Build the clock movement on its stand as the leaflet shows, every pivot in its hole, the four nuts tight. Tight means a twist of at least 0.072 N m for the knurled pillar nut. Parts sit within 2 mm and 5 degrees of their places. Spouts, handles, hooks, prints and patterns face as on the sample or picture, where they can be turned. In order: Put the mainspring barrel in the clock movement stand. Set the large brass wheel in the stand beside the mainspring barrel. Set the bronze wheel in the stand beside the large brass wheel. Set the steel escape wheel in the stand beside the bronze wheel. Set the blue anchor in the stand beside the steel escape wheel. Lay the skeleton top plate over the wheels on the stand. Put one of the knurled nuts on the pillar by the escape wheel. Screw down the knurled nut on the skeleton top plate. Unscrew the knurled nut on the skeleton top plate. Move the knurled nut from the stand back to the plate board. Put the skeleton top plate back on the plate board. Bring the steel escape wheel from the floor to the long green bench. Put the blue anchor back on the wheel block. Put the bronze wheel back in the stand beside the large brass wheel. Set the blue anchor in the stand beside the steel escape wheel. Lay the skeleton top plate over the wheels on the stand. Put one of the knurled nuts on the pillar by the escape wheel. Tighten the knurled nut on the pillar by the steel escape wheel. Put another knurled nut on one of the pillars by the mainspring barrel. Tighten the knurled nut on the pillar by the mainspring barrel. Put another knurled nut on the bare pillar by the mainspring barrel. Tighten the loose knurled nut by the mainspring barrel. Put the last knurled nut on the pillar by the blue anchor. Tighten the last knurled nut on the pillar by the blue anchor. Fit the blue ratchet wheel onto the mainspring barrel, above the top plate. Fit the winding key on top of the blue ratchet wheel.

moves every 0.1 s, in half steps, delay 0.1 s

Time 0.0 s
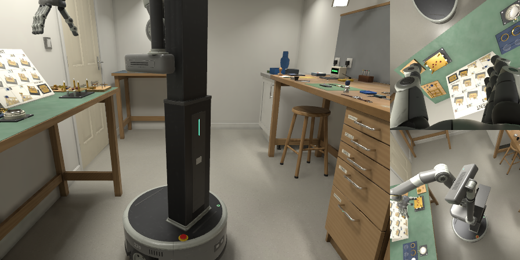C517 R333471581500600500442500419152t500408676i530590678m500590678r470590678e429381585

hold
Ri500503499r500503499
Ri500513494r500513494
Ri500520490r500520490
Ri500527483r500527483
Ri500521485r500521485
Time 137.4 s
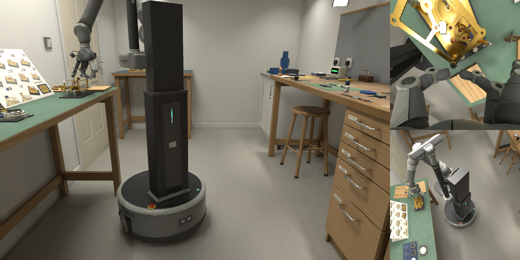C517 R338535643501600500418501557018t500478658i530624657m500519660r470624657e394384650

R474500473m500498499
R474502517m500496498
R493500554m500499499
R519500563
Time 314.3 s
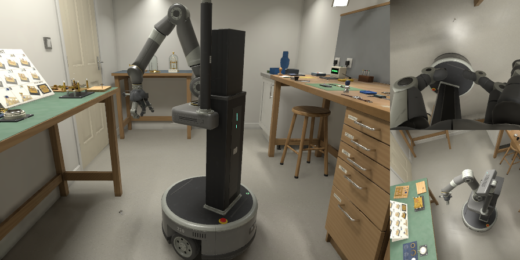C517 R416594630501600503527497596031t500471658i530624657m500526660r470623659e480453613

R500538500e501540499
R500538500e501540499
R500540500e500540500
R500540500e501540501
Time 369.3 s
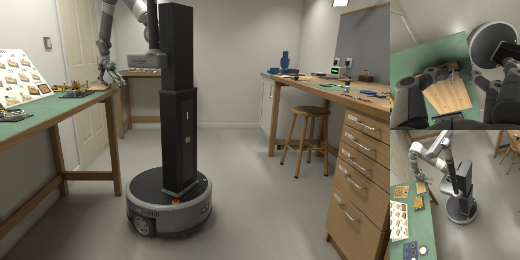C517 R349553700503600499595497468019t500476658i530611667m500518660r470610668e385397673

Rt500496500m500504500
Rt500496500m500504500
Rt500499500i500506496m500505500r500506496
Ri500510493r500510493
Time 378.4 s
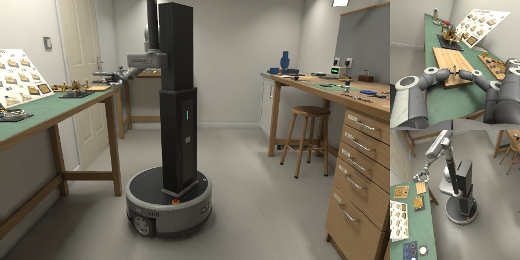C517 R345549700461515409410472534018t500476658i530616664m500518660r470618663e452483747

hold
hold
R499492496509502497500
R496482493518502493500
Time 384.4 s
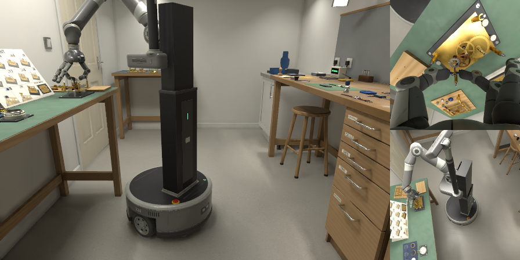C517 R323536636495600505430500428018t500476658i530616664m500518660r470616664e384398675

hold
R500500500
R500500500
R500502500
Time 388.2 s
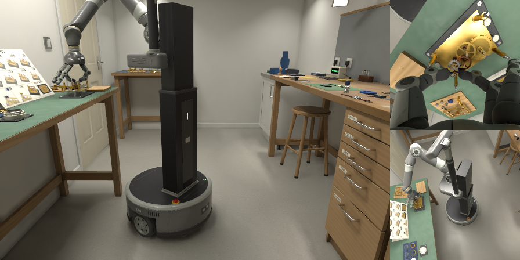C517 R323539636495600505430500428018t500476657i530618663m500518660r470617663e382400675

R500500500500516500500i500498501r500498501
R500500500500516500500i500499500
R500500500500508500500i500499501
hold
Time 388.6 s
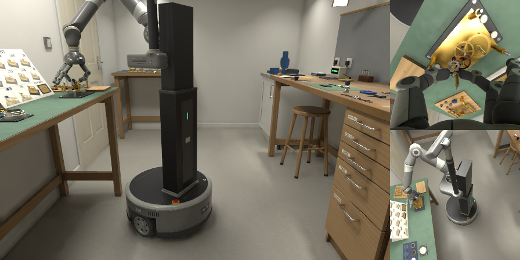C517 R323539636495600505424500435017t500477658i530616664m500518660r470615664e382400674

hold
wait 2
Rt500501500m500499500
Rt500499500m500501500
Rt500498500m500502500
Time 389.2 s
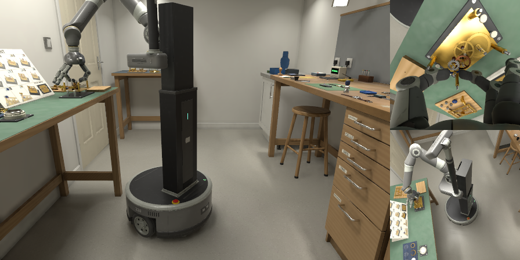C517 R323539636495600505424500435017t500477658i530615665m500518660r470615664e382400674

Rt500496500m500503500
Rt500496500m500504500
hold
Rt500497500
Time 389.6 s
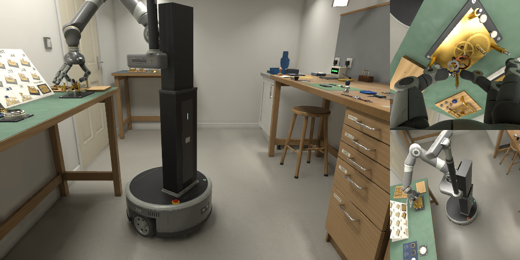C517 R323539636495600505424500435026t500473657i530615665m500522660r470615664e382400674

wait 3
Rt500506501i500509492m500495500r500509493
hold
Rt500506500m500495500
Rt500504500m500495500
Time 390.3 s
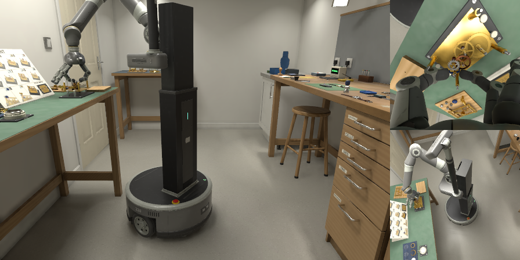C517 R323539636495600505424500435018t500477658i530623658m500519661r470623658e382400674

Rt500500499i500501500m500498499
Ri500497503m500498498r500497503
Ri500495505r500494505
Ri500494505
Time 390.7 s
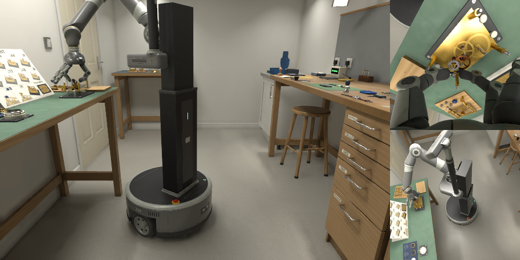C517 R323539636495600505424500435017t500477658i530622659m500518660r470622660e382400674

Rr500496503
Ri500498501r500497502
Ri500497502
R500500500500502500500
R500500500500508500500
R500498500500512500500
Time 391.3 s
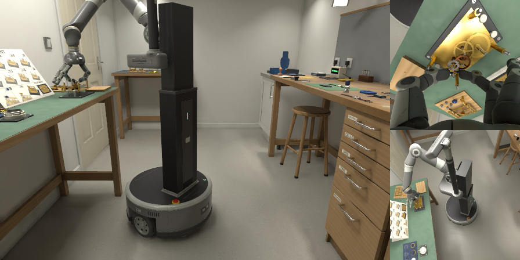C517 R323539636496600505423500436017t500477658i530616664m500518660r470616664e382400674

R501498499500508500500
R503500497500504500500
hold
hold
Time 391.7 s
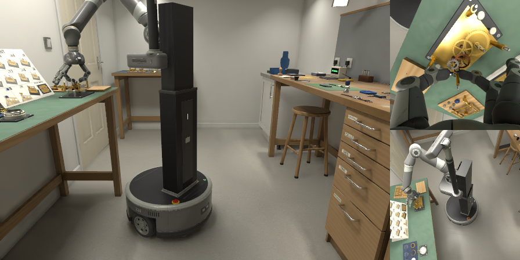C517 R323539636496600505421500439018t500477658i530616664m500518660r470616664e382400674

R500500500500500500500
hold
hold
hold
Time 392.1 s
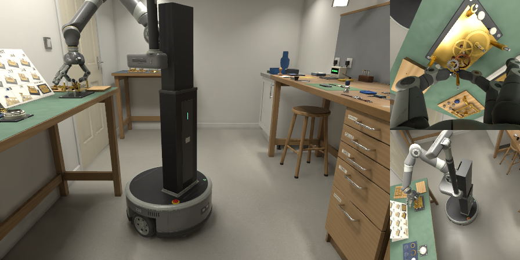C517 R323539636496600505421500439018t500477658i530616664m500518660r470616664e382400674

R500500500500500500500
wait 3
Rm500499500r500500501
hold
Rt500499500m500501500r500499500
Rt500498500m500502500
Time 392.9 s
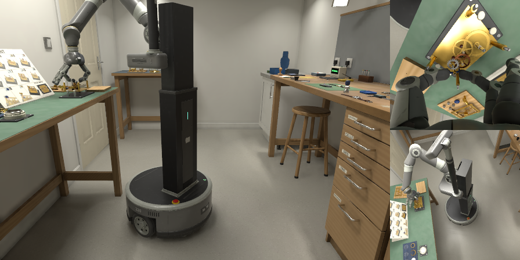C517 R323539636496600505421500439018t500477658i530616664m500518660r470617664e381400674

Rt500496500m500504500r500499500
Rr500498501
Rr500505496
Rt500498500
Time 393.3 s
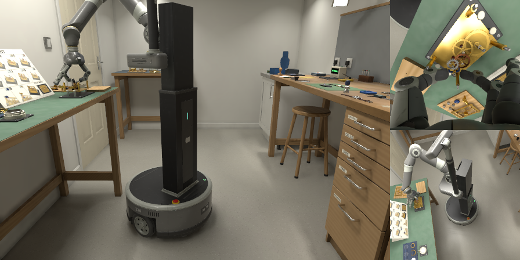C517 R323539636496600505421500439024t500474658i530616664m500521660r470608670e381400674

Rt500498500
hold
hold
R503486497501502501500
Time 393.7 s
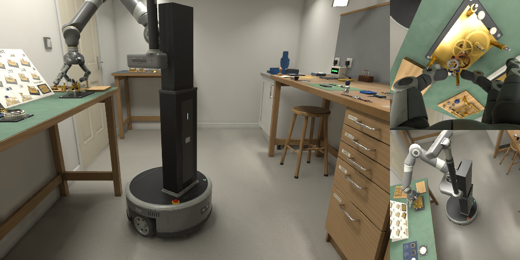C517 R323539636496600505421500439026t500473657i530616664m500522660r470611668e381400674

R503474497
R503466503500502500500t500499501
R497468514t500500501i500502499m500501500r500506495
R488474539499502501500t500502500i500505496r500509493
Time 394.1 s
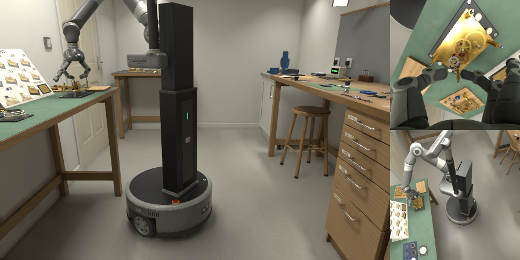C517 R323533637496600505420500440027t500472658i530616664m500522660r470611668e386397674

R478478566497504500500i500506495m500501500r500510492
R465482590497504500500i500506495m500501500r500510492
R450488604497504500500r500508493
R436494606497506500500r500508493
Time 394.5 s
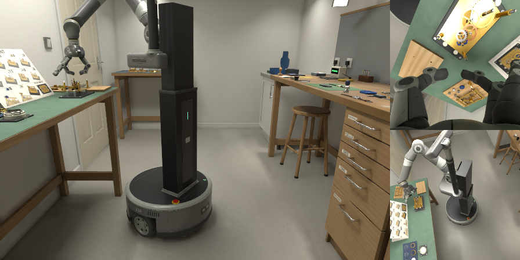C517 R315529655496600503419498442026t500474658i530624658m500523660r470619662e389397683

R423496602497506500500i500501499r500505496e478542552
R411500589497506500500r500505496e465554548
R403504578497506500500r500502498
R393508562497506500500
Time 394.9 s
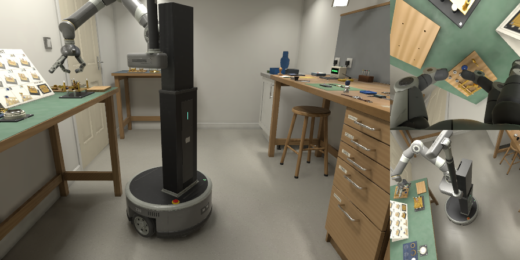C517 R296529676497600500416497446026t500474658i530625657m500523660r470624658e381409693

R386510549497506503500r500502498
R389516535497504503500
R396518522499504501500
R411524511500504503500
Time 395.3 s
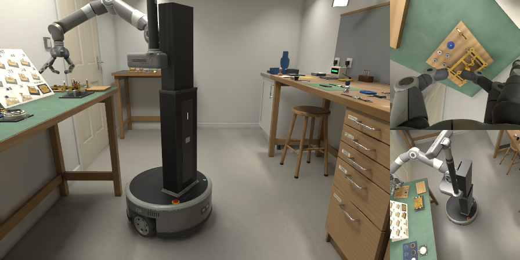C517 R272532684497600497414496449026t500474658i530625657m500523660r470623659e366428691

R426530504
R453530501500502503500
R480528497
R496518499
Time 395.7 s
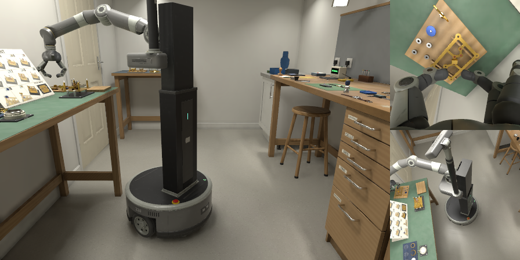C517 R261538685497600497413496451026t500474658i530625657m500523660r470623659e358441687

hold
hold
hold
hold
R501518499501498501500
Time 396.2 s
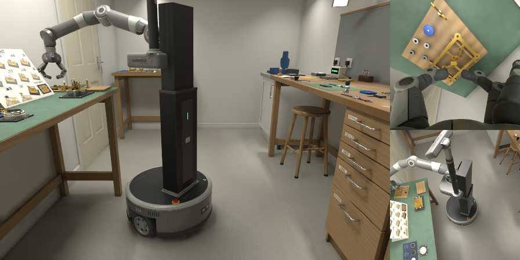C517 R261539685496600497413495451026t500474658i530625657m500523660r470623659e358441687

R501540499
R501552499
R499552499
R500542500
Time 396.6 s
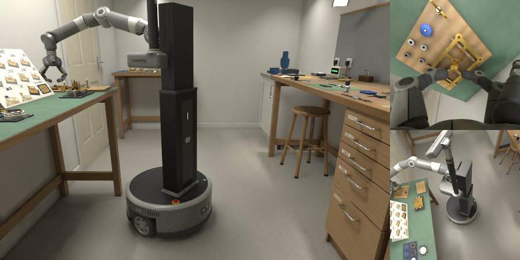C517 R261548685496600498414495450026t500474658i530625657m500523660r470623659e357446687

R503528500e500516508
R501512501
R500504500
hold
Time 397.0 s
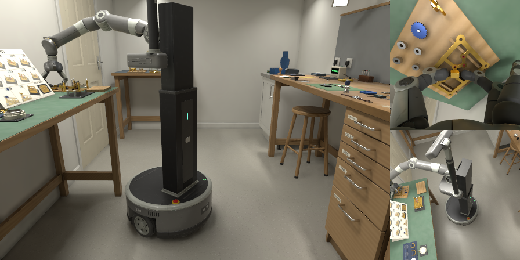C517 R261553685496600498413495450026t500474658i530625657m500523660r470623659e357448688

hold
Rt500504500m500496500r500502498
Rt500505500m500495500
Rm500495500
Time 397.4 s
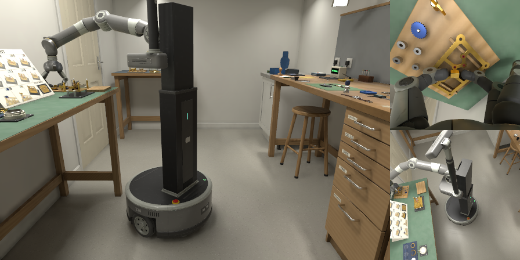C517 R261553685496600498414495450023t500475658i530625657m500522660r470623659e357448688

Rt500504500m500495500
Rt500503500m500495500
Rt500503500m500499500
Rt500501499i500499501m500496498r500502498
Rt500505497i500495504m500489494r500499501
Rt500509495i500493506m500483490r500496504
